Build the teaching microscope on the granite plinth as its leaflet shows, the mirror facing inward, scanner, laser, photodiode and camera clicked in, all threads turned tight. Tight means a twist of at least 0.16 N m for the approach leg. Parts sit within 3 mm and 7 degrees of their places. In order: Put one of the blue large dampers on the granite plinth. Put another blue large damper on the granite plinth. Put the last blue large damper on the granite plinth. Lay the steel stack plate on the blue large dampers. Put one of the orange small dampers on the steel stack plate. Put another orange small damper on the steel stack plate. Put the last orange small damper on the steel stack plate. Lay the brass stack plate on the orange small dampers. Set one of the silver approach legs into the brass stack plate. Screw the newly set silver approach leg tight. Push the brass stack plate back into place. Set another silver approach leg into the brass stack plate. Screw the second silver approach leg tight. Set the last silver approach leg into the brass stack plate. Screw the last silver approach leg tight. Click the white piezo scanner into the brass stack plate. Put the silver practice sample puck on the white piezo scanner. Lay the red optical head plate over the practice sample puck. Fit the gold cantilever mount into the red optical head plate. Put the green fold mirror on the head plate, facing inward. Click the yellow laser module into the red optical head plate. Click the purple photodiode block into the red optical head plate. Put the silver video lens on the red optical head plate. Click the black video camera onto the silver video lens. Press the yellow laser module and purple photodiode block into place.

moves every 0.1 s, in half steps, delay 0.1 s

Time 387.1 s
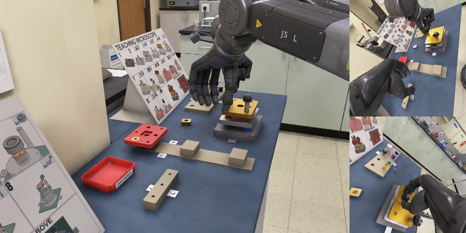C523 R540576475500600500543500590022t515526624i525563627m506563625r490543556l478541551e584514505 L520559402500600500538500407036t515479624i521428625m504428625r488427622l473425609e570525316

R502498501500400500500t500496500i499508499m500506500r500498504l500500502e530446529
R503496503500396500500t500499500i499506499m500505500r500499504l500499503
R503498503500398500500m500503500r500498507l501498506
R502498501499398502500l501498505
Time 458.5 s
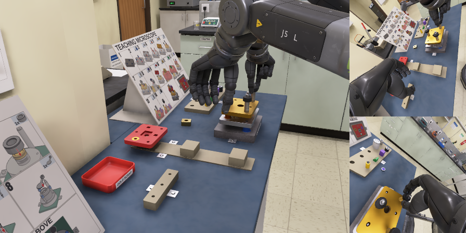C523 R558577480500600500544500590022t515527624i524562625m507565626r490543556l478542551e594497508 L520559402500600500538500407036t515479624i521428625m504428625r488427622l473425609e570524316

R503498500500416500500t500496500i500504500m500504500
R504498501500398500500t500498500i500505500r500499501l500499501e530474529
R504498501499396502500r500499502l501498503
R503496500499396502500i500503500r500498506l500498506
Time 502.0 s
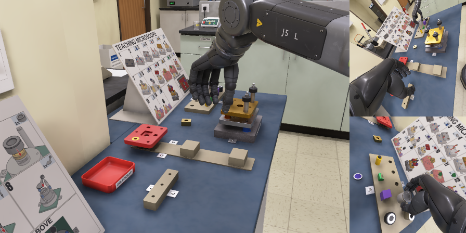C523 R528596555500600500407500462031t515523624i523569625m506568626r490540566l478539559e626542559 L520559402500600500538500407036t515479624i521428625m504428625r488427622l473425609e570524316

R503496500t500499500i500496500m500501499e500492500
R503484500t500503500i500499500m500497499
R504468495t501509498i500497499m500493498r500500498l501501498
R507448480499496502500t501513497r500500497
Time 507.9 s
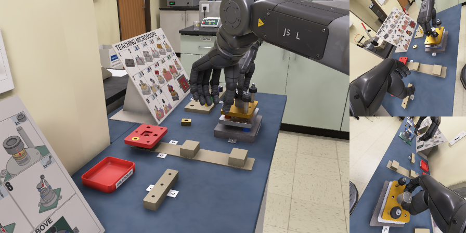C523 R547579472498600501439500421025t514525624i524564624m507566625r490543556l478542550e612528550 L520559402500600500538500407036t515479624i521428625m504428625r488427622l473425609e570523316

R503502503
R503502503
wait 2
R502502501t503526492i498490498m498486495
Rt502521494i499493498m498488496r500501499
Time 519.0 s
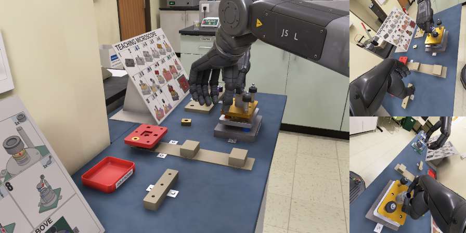C523 R546579472501600500461500408007t518531607i518561608m506545564r490542558l478541552e609531549 L520559402500600500538500407036t515479624i521428625m504428625r488427622l473425609e570523316

hold
hold
R503500503500498500500t500501500i500498499
R504500501500496500500t499500500i500499500
R504500501500496500500t500499500i500501500
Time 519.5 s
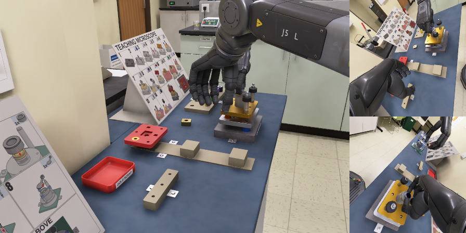C523 R546579472500600500461500408007t518531607i518561608m506545564r490542558l478541552e609532549 L520559402500600500538500407036t515479624i521428625m504428625r488427622l473425609e570523316

Rt500498499i500502500
Rt500497499i500503500
R503498500t500497500i500503500
R503480500t499492501i499509500m500499504r500500502l500500502
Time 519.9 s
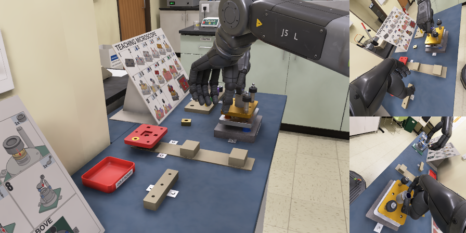C523 R547579472501600500463500407010t518529606i518563608m506545564r490542558l478541552e609532549 L520559402500600500538500407036t515479624i521428625m504428625r488427622l473425609e570523316

R502460501t499495500i498510500m500500506l500500503
R502448501500502500500i499506500m500500506r500499506l501498505
R502446501500504500500i500501500m500500506l500499503
R503454503r500499505
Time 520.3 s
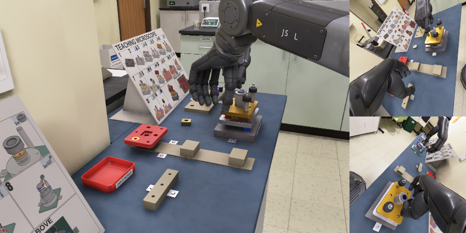C523 R546573472501600500463500407021t517523606i517572608m506544569r490541561l478541555e609529548 L520559402500600500538500407036t515479624i521428625m504428625r488427622l473425609e570523316

R503468503m500499503r500500502l500500502e500482497
R502484501i500499500r500500502e500484497
R503494500e497496497
Re498500499
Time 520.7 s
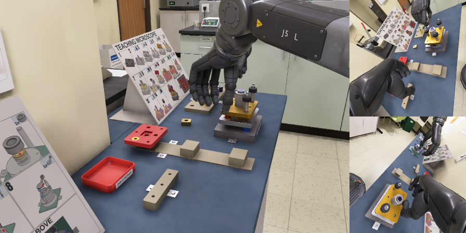C523 R546566472501600500461500408020t517523606i517571608m506543574r490541565l478540558e609526548 L520559402500600500538500407036t515479624i521428625m504428625r488427622l473425609e570524316

Rl501499501
hold
hold
hold
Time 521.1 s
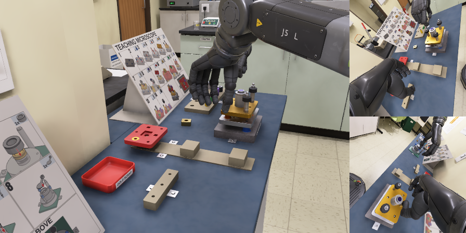C523 R546566472501600500461500408019t517523606i517571608m506543574r490540566l479539559e609525548 L520559402500600500538500407036t515479624i521428625m504428625r488427622l473425609e570524316

R503510503500508500500t500501500i500499500
R505522504500514500500t500503499i500496499m500500498r500500498l500500498
R506530505500516500500t500501500i500499500m500500501r500499500l501500500
R505532504500516503500t500503499i500497499m500500499r500500499l500500499
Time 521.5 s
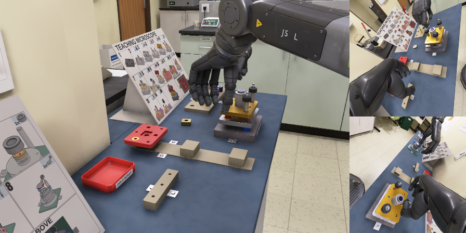C523 R547568472501600500457500410018t517524606i517569608m506543574r490540566l479539559e610526549 L520559402500600500538500407036t515479624i521428625m504428625r488427622l473425609e570524316

R503528503t500500501i500501501m500500501r500500501l500500501
R503522500500504500500
R502510501500502500500
hold
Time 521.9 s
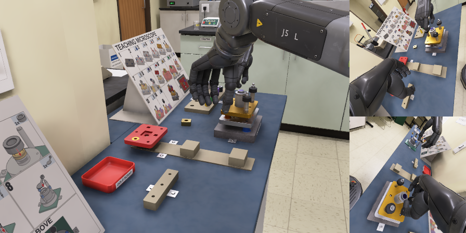C523 R547574473500600500450500413016t517525606i517568608m506543574r490540566l479539559e611528550 L520559402500600500538500407036t515479624i521428625m504428625r488427622l473425609e570524316

hold
hold
R503498500
R503500500
R503508500
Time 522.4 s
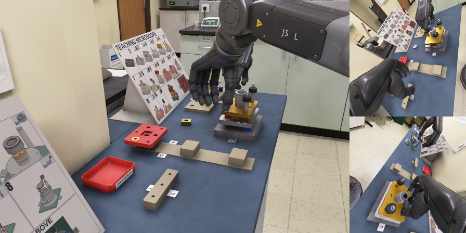C523 R547575473500600500450500414016t517525607i517569608m506543574r490540566l478539559e612528550 L520559402500600500538500407036t515479624i521428625m504428625r488427622l473425609e570524316

R504518501
R503518503e500502500
R503514503
R501506498
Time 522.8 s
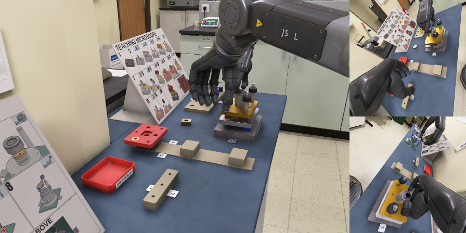C523 R547578473500600500450500414016t517525607i517569608m506543574r490540566l478539559e612529550 L520559402500600500538500407036t515479624i521428625m504428625r488427622l473425609e570524316

R501502496
R501500496
R500498497
R498498496
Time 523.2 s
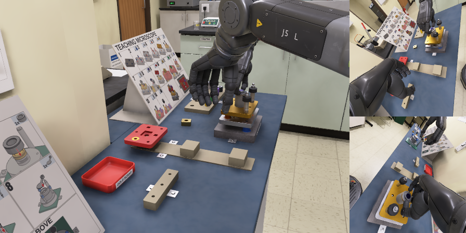C523 R547579472500600500450500414017t517525607i517569608m506543574r490540566l478539559e611529550 L520559402500600500538500407036t515479624i521428625m504428625r488427622l473425609e570524316

R498498496
R500498497
R500498497
Rt501500500
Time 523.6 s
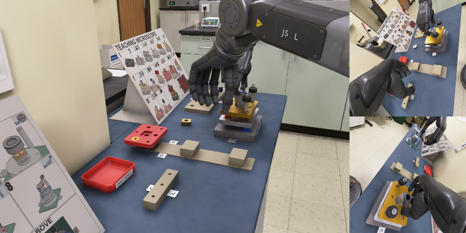C523 R546579471500600500450500414017t517525607i517569608m506543574r490540566l478539559e610529549 L520559402500600500538500407036t515479624i521428625m504428625r488427622l473425609e570524316

R502498501
R506496508
R511492515t500501499
R511482512
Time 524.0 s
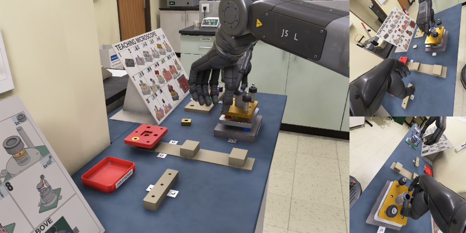C523 R546579472500600500450500414017t517524607i517569608m506543574r490540566l478539559e610529549 L520559402500600500538500407036t515479624i521428625m504428625r488427622l473425609e570524316

R506470505
R502464501
R502464501t500500501
R504476501
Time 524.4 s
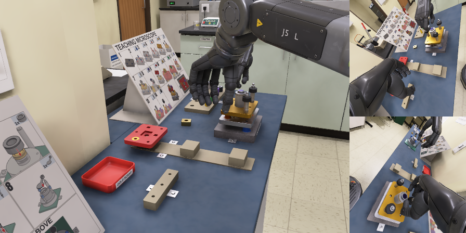C523 R547573473500600500450500414016t517525606i517569608m506543574r490540566l478539559e612528550 L520559402500600500538500407036t515479624i521428625m504428625r488427622l473425609e570523316

hold
hold
R502498501
R502500501500502500500
R503506500500514500500
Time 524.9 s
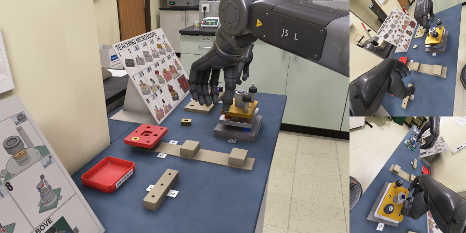C523 R547571473500600500449500414016t517525607i517569608m506543574r490540566l478539559e612526550 L520559402500600500538500407036t515479624i521428625m504428625r488427622l473425609e570523316

R503514500500524500500e507482501
R503516500500520500500e506488502 Le500500500
R503512500
R503510500500502500500
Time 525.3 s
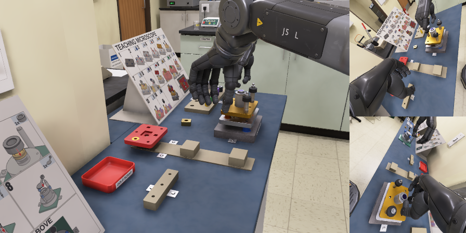C523 R547574472500600500439500421016t517525607i517569608m506543574r490540566l478539559e613524550 L520559402500600500538500407036t515479624i521428625m504428625r488427622l473425609e570523316

R502500501
hold
hold
hold
hold
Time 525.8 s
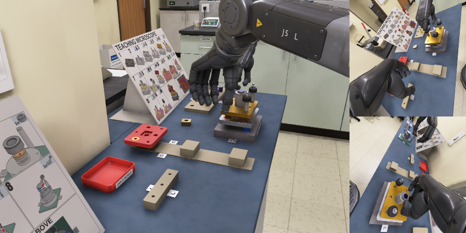C523 R547575472500600500439500421016t517525607i517569608m506543574r490540566l478539559e613525550 L520559402500600500538500407036t515479624i521428625m504428625r488427622l473425609e570523316

R502508501
R502516501
R502518501
R503512500
R501506498
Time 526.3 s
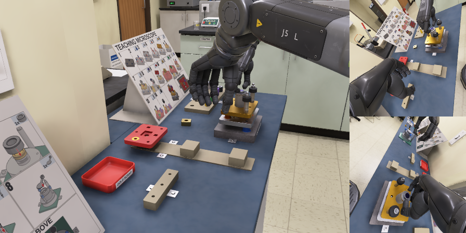C523 R547578472500600500439500421016t517525607i517569608m506543574r490540566l478539559e612527550 L520559402500600500538500407036t515479624i521428625m504428625r488427622l473425609e570524316

R500502497
R500498497
R500498497
R500498497
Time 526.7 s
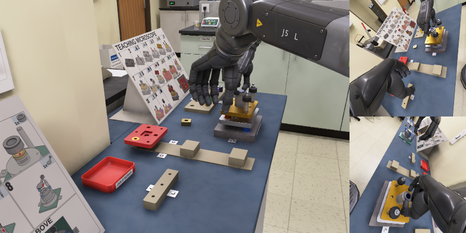C523 R546579472500600500439500421016t517525607i517569608m506543574r490540566l478539559e612527550 L520559402500600500538500407036t515479624i521428625m504428625r488427622l473425609e570523316

R500498497
R500498500
hold
R506496505t500500499
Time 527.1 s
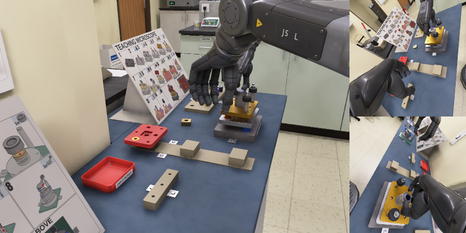C523 R546579471500600500439500421016t517525607i517569608m506543574r490540566l478539559e611527549 L520559402500600500538500407036t515479624i521428625m504428625r488427622l473425609e570523316

R509492511
R509480511
R506470505
R503464500
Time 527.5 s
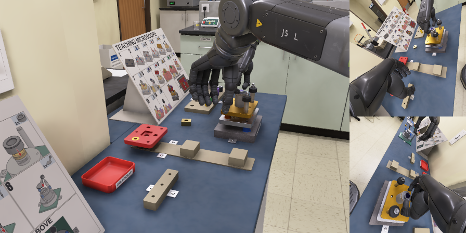C523 R547577473500600500439500421016t517525606i517569608m506543574r490540566l478539559e612527550 L520559402500600500538500407036t515479624i521428625m504428625r488427622l473425609e570524316

R503464500
R503476500
hold
hold
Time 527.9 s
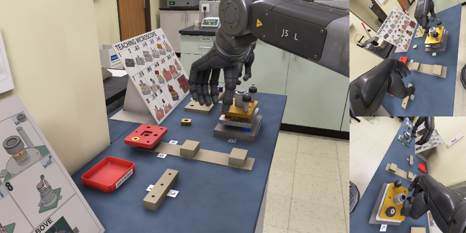C523 R547571472500600500439500421016t517525606i517569608m506543574r490540566l478539559e613524550 L520559402500600500538500407036t515479624i521428625m504428625r488427622l473425609e570523316

hold
hold
R502506501500488500500e499506502
R500514503500476500500
R500518503500480500500
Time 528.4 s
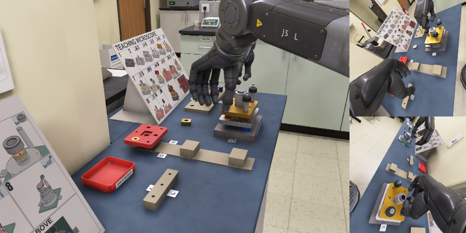C523 R547571472500600500441500419016t517525606i517569608m506543574r490540566l478539559e612524550 L520559402500600500538500407036t515479624i521428625m504428625r488427622l473425609e570524316

R502514501499490502500
hold
R504502501
hold
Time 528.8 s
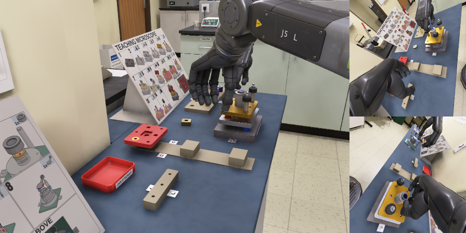C523 R547575473500600500449500414016t517525606i517569608m506543574r490540566l478539559e611528550 L520559402500600500538500407036t515479624i521428625m504428625r488427622l473425609e570524316

hold
R502508501
R503518503
R503520503
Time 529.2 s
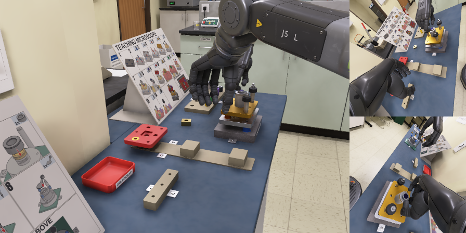C523 R547576472500600500449500414016t517525606i517569608m506543574r490540566l478539559e611528550 L520559402500600500538500407036t515479624i521428625m504428625r488427622l473425609e570524316

R502514501
R501506498
R501502496
R500500497
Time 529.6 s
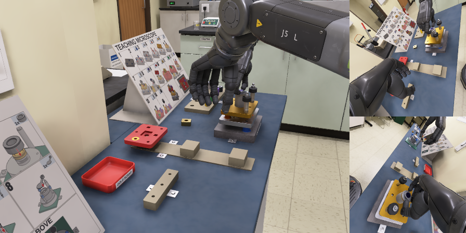C523 R546579472500600500449500414016t517525606i517569608m506543574r490540566l478539559e611530550 L520559402500600500538500407036t515479624i521428625m504428625r488427622l473425609e570524316

R500498497t500500501
R498498496
R498498496
hold
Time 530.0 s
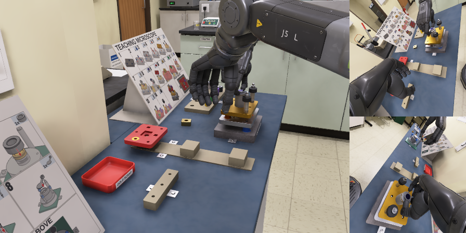C523 R546579471500600500449500414017t517525606i517569608m506543574r490540566l478539559e610530549 L520559402500600500538500407036t515479624i521428625m504428625r488427622l473425609e570524316

Rt499500500
R508496507e506492502
R511492512
R506482511500500500500
